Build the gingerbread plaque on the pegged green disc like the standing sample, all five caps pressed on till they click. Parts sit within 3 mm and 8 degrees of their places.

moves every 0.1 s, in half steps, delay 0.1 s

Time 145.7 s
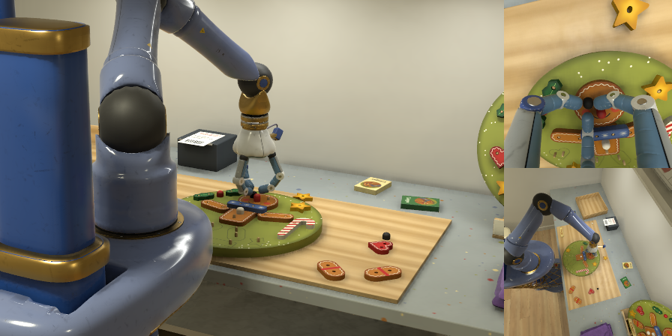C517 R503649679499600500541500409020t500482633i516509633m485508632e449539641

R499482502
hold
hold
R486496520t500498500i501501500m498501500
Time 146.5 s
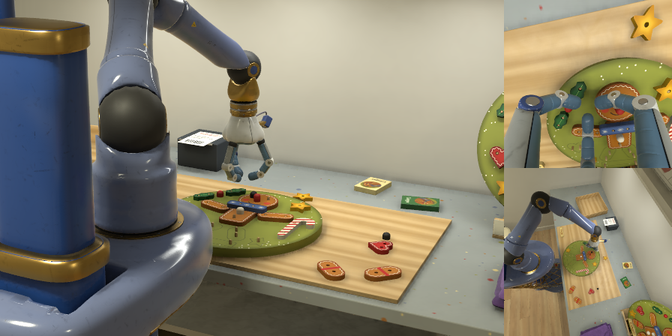C517 R495644689500600499541499409023t500480633i516510633m483509632e445539641

R434500586
R432500585
R436500585
R443502577
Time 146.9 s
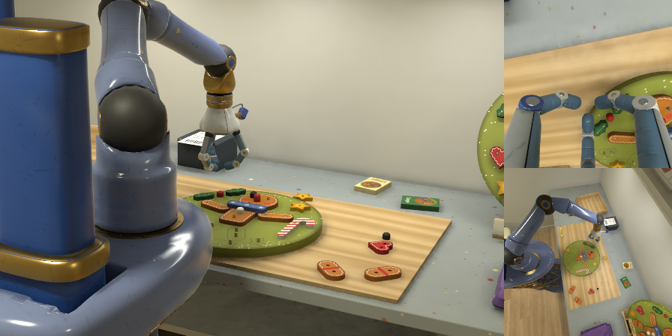C517 R481644707500600499541499409023t500481633i517510633m483510632e440548645

R451506565
R465506545
R480506528
R491504513
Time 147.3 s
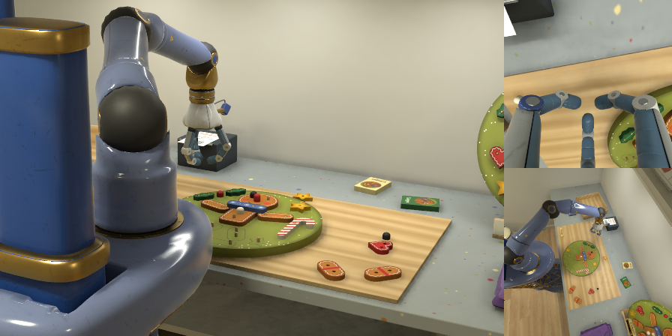C517 R472645719500600499541499409023t500481633i517510633m483510632e441557648

hold
hold
hold
hold
B500503500
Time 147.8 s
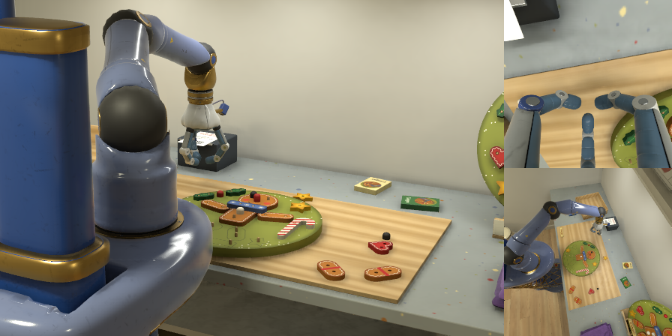C517 R472646720499600500541500409023t500481633i517510633m483510632e441559649

B500510500
B500520500
B500530500
B500538500
